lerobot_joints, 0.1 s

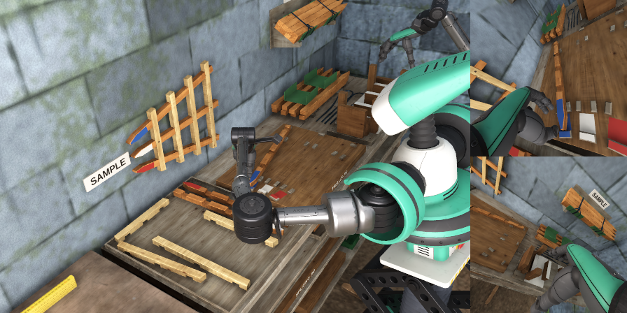R joints 102 89 -34 112 97 -109 24, 357 -398 345, 0 0 -100, 100 0 0, 96, tips 15 -12 123, 21 106 124, 4 106 125, -13 107 122, -28 104 102. L joints 99 53 -82 101 88 -60 1, 566 135 89, 1 2 -100, -69 72 0, 31, tips 15 -24 125, 24 -70 126, 7 -70 125, -10 -40 66, -22 -39 59. Torso joints 196. Base. Camera -322 1020 959, 62 -57 -54, -71 -70 -6
{"right_j1.pos": 101.7, "right_j2.pos": 88.9, "right_j3.pos": -33.8, "right_j4.pos": 112.0, "right_j5.pos": 97.3, "right_j6.pos": -108.9, "right_j7.pos": 24.1, "right_grip.pos": 100, "right_thumb_x.pos": 14.9, "right_thumb_y.pos": -12.0, "right_thumb_z.pos": 123.1, "right_index_x.pos": 21.1, "right_index_y.pos": 105.6, "right_index_z.pos": 124.2, "right_middle_x.pos": 3.9, "right_middle_y.pos": 106.3, "right_middle_z.pos": 125.3, "right_ring_x.pos": -12.5, "right_ring_y.pos": 106.7, "right_ring_z.pos": 121.6, "right_little_x.pos": -28.1, "right_little_y.pos": 104.4, "right_little_z.pos": 102.2, "left_j1.pos": 98.8, "left_j2.pos": 53.2, "left_j3.pos": -82.1, "left_j4.pos": 100.8, "left_j5.pos": 88.2, "left_j6.pos": -59.8, "left_j7.pos": 1.3, "left_grip.pos": 32, "left_thumb_x.pos": 15.2, "left_thumb_y.pos": -24.0, "left_thumb_z.pos": 124.7, "left_index_x.pos": 23.9, "left_index_y.pos": -70.4, "left_index_z.pos": 126.0, "left_middle_x.pos": 6.5, "left_middle_y.pos": -70.1, "left_middle_z.pos": 125.4, "left_ring_x.pos": -9.9, "left_ring_y.pos": -40.3, "left_ring_z.pos": 65.6, "left_little_x.pos": -21.6, "left_little_y.pos": -38.8, "left_little_z.pos": 59.5, "t1.pos": 196.0, "forward.pos": 0.0, "left.pos": 0.0, "turn_left.pos": 0.0}

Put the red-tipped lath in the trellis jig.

{"right_j1.pos": 101.7, "right_j2.pos": 88.9, "right_j3.pos": -33.8, "right_j4.pos": 112.0, "right_j5.pos": 97.2, "right_j6.pos": -108.9, "right_j7.pos": 24.1, "right_grip.pos": 100, "right_thumb_x.pos": 14.9, "right_thumb_y.pos": -12.0, "right_thumb_z.pos": 123.1, "right_index_x.pos": 21.1, "right_index_y.pos": 105.6, "right_index_z.pos": 124.2, "right_middle_x.pos": 3.9, "right_middle_y.pos": 106.3, "right_middle_z.pos": 125.3, "right_ring_x.pos": -12.6, "right_ring_y.pos": 106.7, "right_ring_z.pos": 121.6, "right_little_x.pos": -28.2, "right_little_y.pos": 104.3, "right_little_z.pos": 102.2, "left_j1.pos": 94.1, "left_j2.pos": 59.4, "left_j3.pos": -77.0, "left_j4.pos": 95.3, "left_j5.pos": 106.8, "left_j6.pos": -66.4, "left_j7.pos": -33.8, "left_grip.pos": 32, "left_thumb_x.pos": 15.1, "left_thumb_y.pos": -24.2, "left_thumb_z.pos": 124.8, "left_index_x.pos": 23.9, "left_index_y.pos": -70.8, "left_index_z.pos": 126.0, "left_middle_x.pos": 6.5, "left_middle_y.pos": -69.7, "left_middle_z.pos": 125.4, "left_ring_x.pos": -10.0, "left_ring_y.pos": -40.4, "left_ring_z.pos": 65.6, "left_little_x.pos": -21.4, "left_little_y.pos": -38.8, "left_little_z.pos": 59.5, "t1.pos": 196.0, "forward.pos": 0.0, "left.pos": 0.0, "turn_left.pos": 0.0}
